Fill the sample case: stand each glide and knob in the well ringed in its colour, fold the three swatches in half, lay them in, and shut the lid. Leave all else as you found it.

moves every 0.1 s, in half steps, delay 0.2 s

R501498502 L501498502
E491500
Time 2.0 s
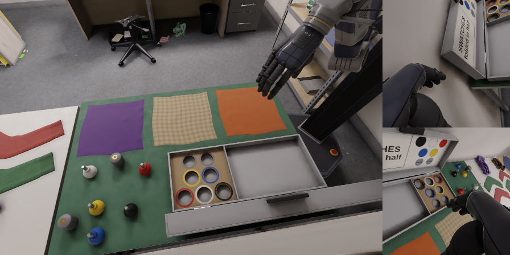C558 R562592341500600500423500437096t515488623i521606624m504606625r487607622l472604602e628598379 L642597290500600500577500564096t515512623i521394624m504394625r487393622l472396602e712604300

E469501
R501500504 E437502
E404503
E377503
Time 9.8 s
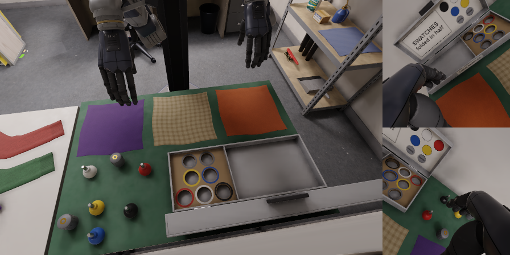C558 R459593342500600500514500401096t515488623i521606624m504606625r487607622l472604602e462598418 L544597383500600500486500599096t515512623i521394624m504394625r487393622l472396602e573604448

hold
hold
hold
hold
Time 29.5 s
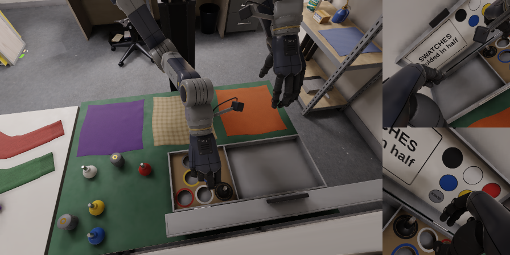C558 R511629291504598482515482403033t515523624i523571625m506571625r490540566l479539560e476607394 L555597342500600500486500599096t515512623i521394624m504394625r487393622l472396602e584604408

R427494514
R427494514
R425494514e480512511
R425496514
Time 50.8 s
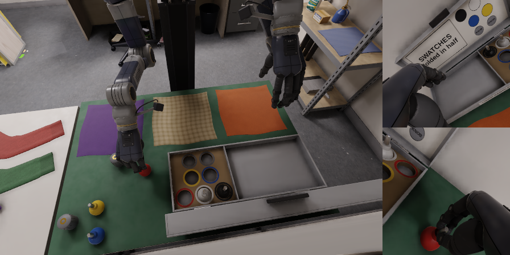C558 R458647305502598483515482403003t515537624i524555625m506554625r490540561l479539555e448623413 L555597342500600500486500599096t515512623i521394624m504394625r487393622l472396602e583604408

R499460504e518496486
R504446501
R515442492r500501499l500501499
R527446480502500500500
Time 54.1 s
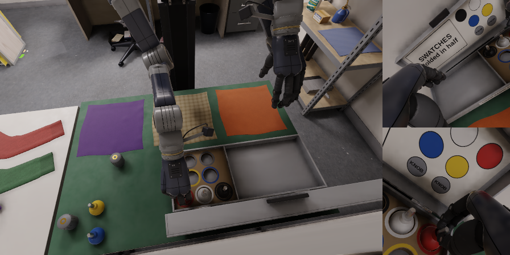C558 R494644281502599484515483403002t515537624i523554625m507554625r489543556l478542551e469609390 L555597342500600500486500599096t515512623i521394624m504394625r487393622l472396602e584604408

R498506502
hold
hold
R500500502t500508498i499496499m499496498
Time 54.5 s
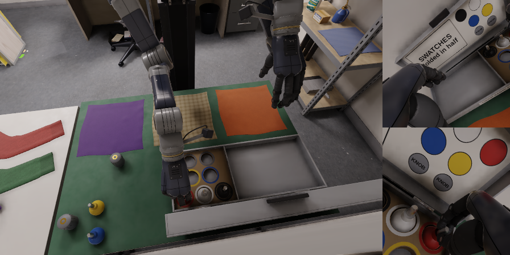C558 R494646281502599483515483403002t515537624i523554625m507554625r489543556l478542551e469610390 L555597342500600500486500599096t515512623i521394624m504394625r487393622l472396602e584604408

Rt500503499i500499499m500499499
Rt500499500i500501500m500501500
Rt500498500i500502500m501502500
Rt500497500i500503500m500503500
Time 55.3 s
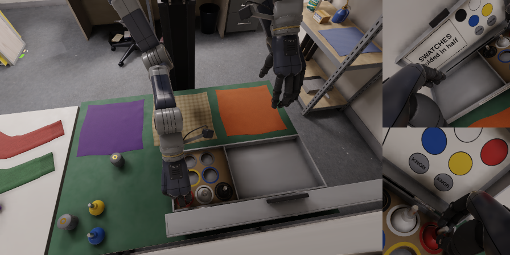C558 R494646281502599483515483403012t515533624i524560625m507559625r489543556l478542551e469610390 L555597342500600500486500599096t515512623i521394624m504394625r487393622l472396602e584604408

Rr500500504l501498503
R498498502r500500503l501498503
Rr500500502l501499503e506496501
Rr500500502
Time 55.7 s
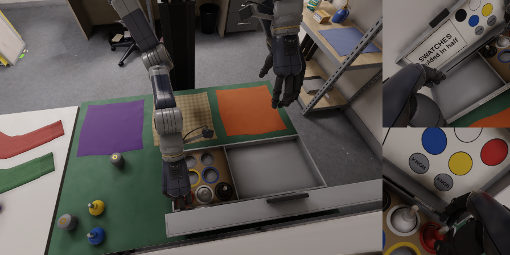C558 R494646281502599483515483403031t515524624i524570625m507570625r490541563l479538556e469610390 L555597342500600500486500599096t515512623i521394624m504394625r487393622l472396602e584604408

Rr500500502l500500501
Rl500500501
Rr500499501
Rl501501501
hold
R496498501
hold
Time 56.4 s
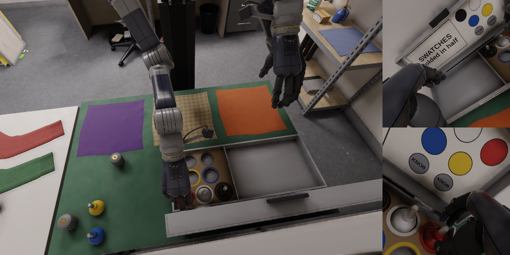C558 R494646281502599483515483403031t515524624i524570625m507570625r490540566l479539559e469609390 L555597342500600500486500599096t515512623i521394624m504394625r487393622l472396602e583604408

hold
hold
R499480504t500499500i500501500m500501500
R497460504
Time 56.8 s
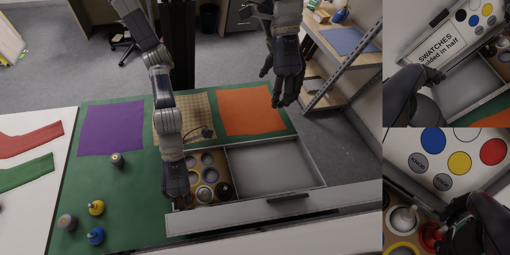C558 R493646281502599483515483403031t515524624i524570625m507570625r490540566l479539559e469609390 L555597342500600500486500599096t515512623i521394624m504394625r487393622l472396602e583604408

R493448507
R484450512
R463456521498500498500
R438468528
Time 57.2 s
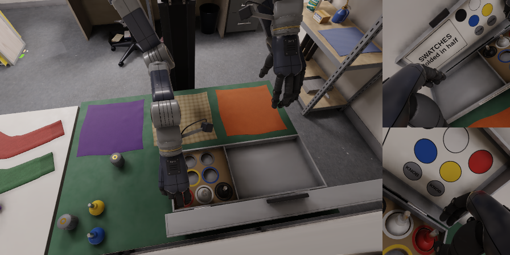C558 R492636282502599483515483403033t514523624i524571625m507571625r490540566l479539559e470609390 L555597342500600500486500599096t515512623i521394624m504394625r487393622l472396602e583604408

R424480522
R424488512
R427494500
R428496492
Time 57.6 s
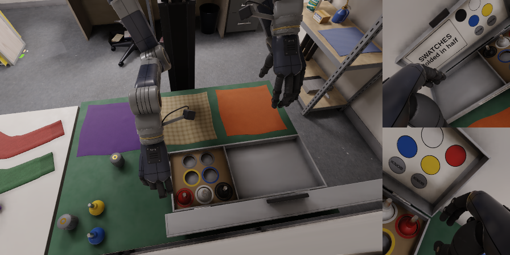C558 R480632286503598482515482403033t514523624i524571625m507571625r490540566l479539559e466612393 L555597342500600500486500599096t515512623i521394624m504394625r487393622l472396602e583604408

R427498488e491496481
R427498488
R427496486
R425496486
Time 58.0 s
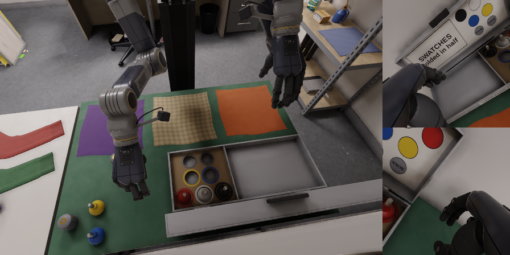C558 R464631284503598483515482403033t514523624i524571625m507571625r490540566l479539559e463613391 L555597342500600500486500599096t515512623i521394624m504394625r487393622l472396602e584604408

R423498485
R426500484
R428498484
R430498484
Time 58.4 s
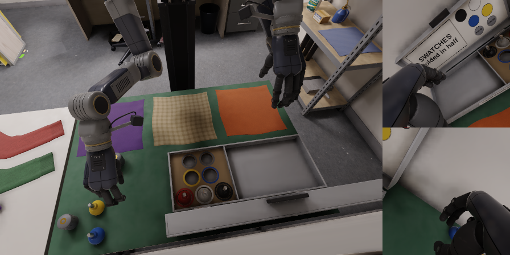C558 R446631280503598483515482403033t514523624i524571625m507571625r490540566l479539559e457611383 L555597342500600500486500599096t515512623i521394624m504394625r487393622l472396602e584604408

R433504485
R437510485
R445518486
R455524488
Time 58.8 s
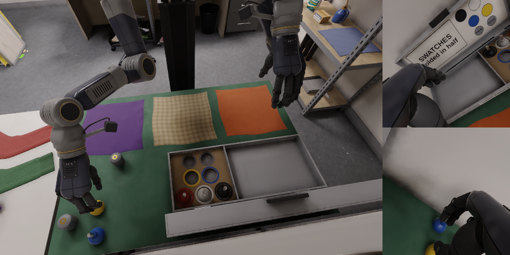C558 R432632276503598483515483403033t514523624i524571625m507571625r490540566l479539559e452608377 L555597342500600500486500599096t515512623i521394624m504394625r487393622l472396602e584604408

R467524491e490490486
R477518495
R488508498
hold
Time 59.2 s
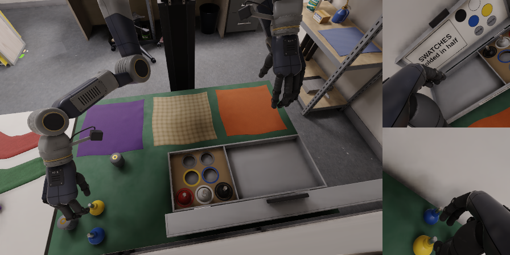C558 R424637273504598483515482403033t514523624i524571625m507571625r490540566l479539559e449607375 L555597342500600500486500599096t515512623i521394624m504394625r487393622l472396602e583604408

hold
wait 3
R502498502
hold
hold
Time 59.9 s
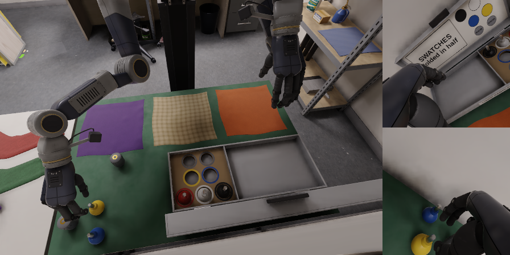C558 R424637273503598483515482403033t514523624i524571625m507571625r490540566l479539559e449607375 L555597342500600500486500599096t515512623i521394624m504394625r487393622l472396602e583604408

hold
R500506502
R500516502
R500526502
R500530502
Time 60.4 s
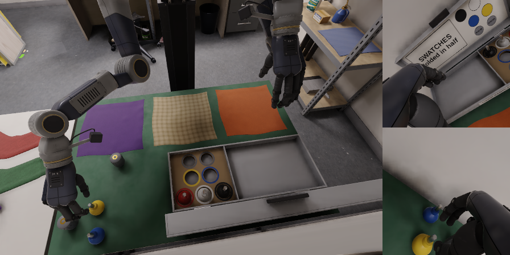C558 R424639273503598483515482403033t514523624i524571625m507571625r490540566l479539559e449607375 L555597342500600500486500599096t515512623i521394624m504394625r487393622l472396602e583604408

R500528502
R500524502500500502500
R500518502
R500512502
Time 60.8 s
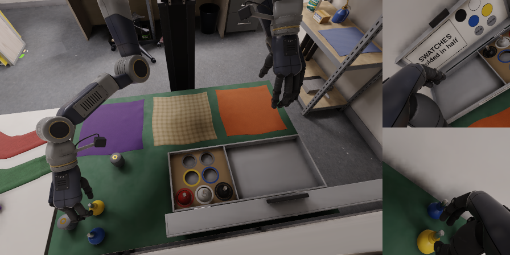C558 R424645273503598483515483403033t514523624i524571625m507571625r490540566l479539559e448608376 L555597342500600500486500599096t515512623i521394624m504394625r487393622l472396602e583604408

hold
hold
hold
Rt501504500i500496500m500496500
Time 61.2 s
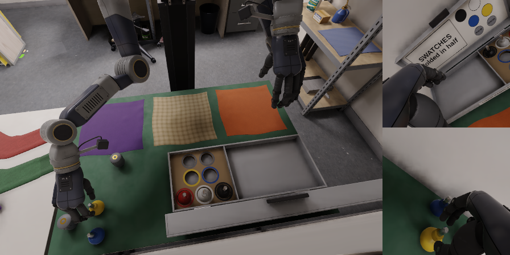C558 R424647273502598483515483403033t514523624i524571625m507571625r490540566l479539559e448608377 L555597342500600500486500599096t515512623i521394624m504394625r487393622l472396602e583604408

hold
Ri500496500m500496500
Rt500503500i500496500m500496500
Ri500496500m500496500
Rt500503500i500496500m500496500
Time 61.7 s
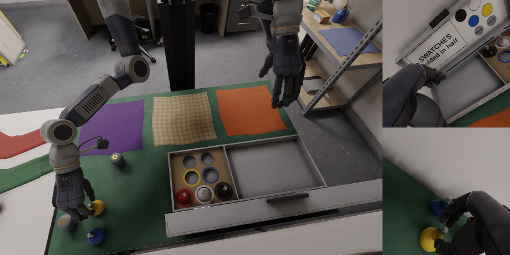C558 R424647273502598483515483403025t515527624i524566625m507567625r490540566l479539559e448608377 L555597342500600500486500599096t515512623i521394624m504394625r487393622l472396602e583604408

Rt500503500i500496500m500496500
Rt500503500i500496500m500496500
Rt500503500i500496500m500495500
Rt500503500i500496500m500495500
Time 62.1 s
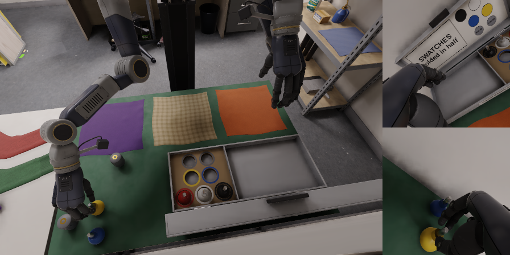C558 R424647273502598483515483403016t515530624i524561625m507561625r490540566l479539559e448608377 L555597342500600500486500599096t515512623i521394624m504394625r487393622l472396602e583604408

Rt500503500i500496500m500495500
Rt500503500i500495500m500495500
Rt500503500i500495500m500495500
Rt500499500i500495500m499500500
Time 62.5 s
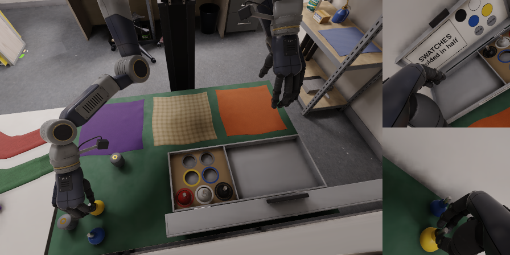C558 R424647273502598483515483403007t515534624i524556625m507555625r490540566l479539559e448608377 L555597342500600500486500599096t515512623i521394624m504394625r487393622l472396602e583604408

R500500502t500503499i499499499m499498499
Rt500508498i498499499m499496498r500501498l500500498
Rm500496498r500500497
Ri499497499m500496498r500500497l501500497
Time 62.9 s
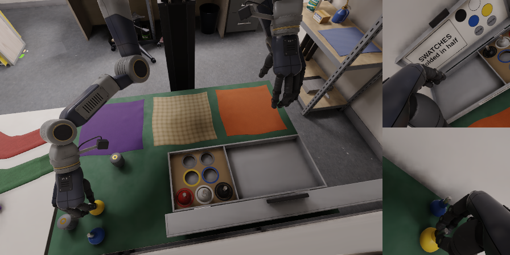C558 R424647273502598483515483403004t515534624i524553625m506554625r490540566l479539559e448608377 L555597342500600500486500599096t515512623i521394624m504394625r487393622l472396602e583604408

Rr500500497
Rr500500497l501501498
Rr500500497l500500498
hold
Rr500501497l500500498
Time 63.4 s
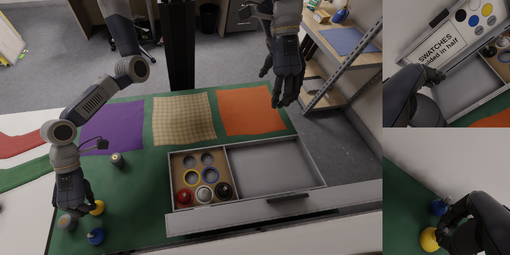C558 R424647273502598483515483403003t515536624i523554625m506553625r490540561l479540555e448608377 L555597342500600500486500599096t515512623i521394624m504394625r487393622l472396602e583604408

R500490502
R500474502
R501456504t500507498r500501498l500501499
R505446509
R516442516
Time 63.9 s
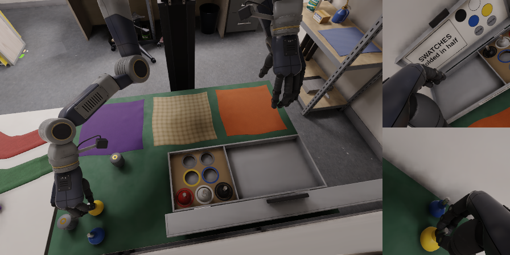C558 R424644273502598483515483403003t515536624i523554625m506553625r490541558l479540553e449608376 L555597342500600500486500599096t515512623i521394624m504394625r487393622l472396602e583604408

R531444525
R544458528
R548474529500498498500t499508497i499496498m500496498r500501499l500501499
R550486529t499507498i500497499
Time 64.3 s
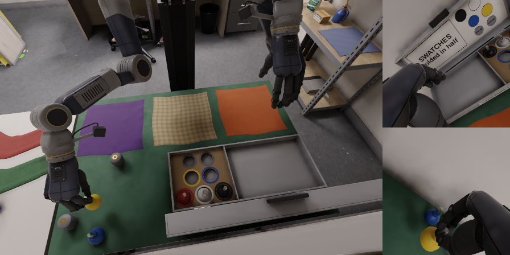C558 R429632277502598482515482403003t515536624i523554625m506553625r490542557l478541552e452609379 L555597342500600500486500599096t515512623i521394624m504394625r487393622l472396602e583604408

R552492530e524512528
R554496532
R556494532
R558494532
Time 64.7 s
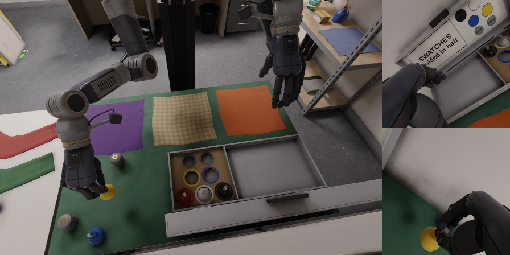C558 R440629283503598482516482403003t515536624i524553625m506553625r490543556l478542551e456612386 L555597342500600500486500599096t515512623i521394624m504394625r487393622l472396602e584604408

R562496531t500508498i499497499
R563498529t500508497m500495498
R563498525t500509497i499496498
R564498521
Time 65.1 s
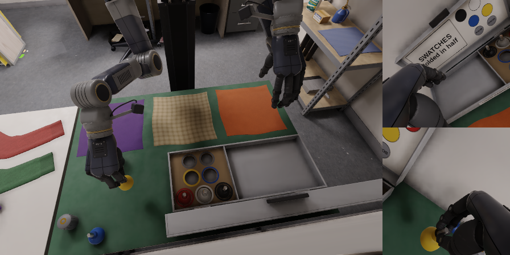C558 R452629289503598482515482403003t515536624i524553625m506553625r490543556l478542551e458615392 L555597342500600500486500599096t515512623i521394624m504394625r487393622l472396602e584604408

R564498517t500508498
R565498515t500506498i499498499m499496498
R565500511
R567502509
